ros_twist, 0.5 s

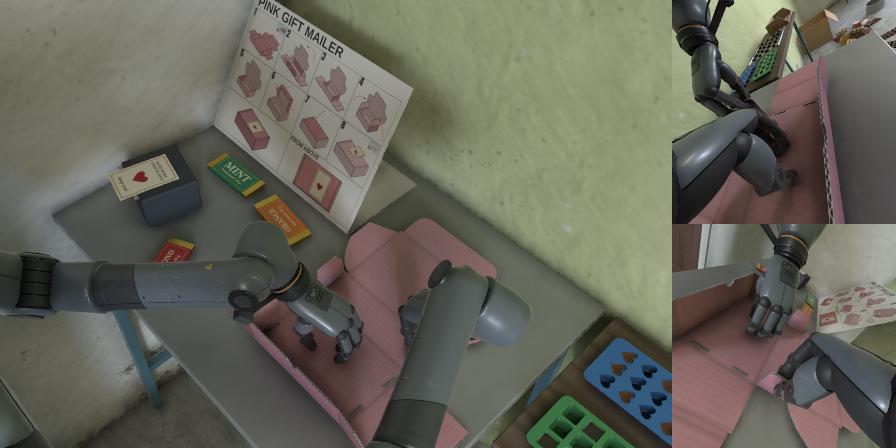R 631 -158 54, 1 0 -100, 5 100 0, 0, tips 16 39 124, 24 52 125, 6 54 124, -13 53 122. L 533 -46 19, 0 1 -100, -50 87 1, 30, tips 16 -23 123, 26 -71 124, 6 -68 124, -15 -70 121. Base. Camera 137 -507 1024, 44 49 -75, 74 -68 0

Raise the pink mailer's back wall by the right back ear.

right_twist: {linear: {x: -0.076, y: 0.000, z: 0.001}, angular: {x: -0.01, y: -0.19, z: 0.01}}
right_gripper: {position: 0.000}
right_thumb: {thumb_x: 0.002, thumb_y: 0.001, thumb_z: -0.002}
right_index: {index_x: 0.000, index_y: 0.000, index_z: 0.000}
right_middle: {middle_x: 0.000, middle_y: 0.000, middle_z: 0.000}
right_ring: {ring_x: 0.000, ring_y: 0.000, ring_z: 0.000}
left_twist: {linear: {x: 0.001, y: 0.000, z: 0.001}, angular: {x: 0.00, y: 0.00, z: 0.00}}
left_gripper: {position: 0.009}
left_thumb: {thumb_x: 0.000, thumb_y: 0.001, thumb_z: 0.000}
left_index: {index_x: -0.001, index_y: 0.001, index_z: 0.001}
left_middle: {middle_x: 0.000, middle_y: -0.002, middle_z: 0.000}
left_ring: {ring_x: 0.000, ring_y: 0.000, ring_z: 0.000}
cmd_vel: {linear: {x: 0.000, y: 0.000}, angular: {z: -0.002}}
